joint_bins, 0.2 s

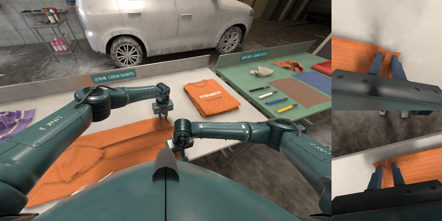R joints 56 27 -91 110 -125 85 66, 333 -58 837, 1 1 -100, -31 95 0, 24. L joints 75 0 -105 45 -91 69 -114, 551 17 837, 0 0 -100, 31 -95 0, 24. Torso joints 466. Base. Head 0 48. Camera 107 0 1392, 67 0 -74, 0 -100 0

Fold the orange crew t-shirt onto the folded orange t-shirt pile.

128 128 128 128 128 128 128 54 128 127 128 127 128 128 128 55 128 128 128 128 128 128
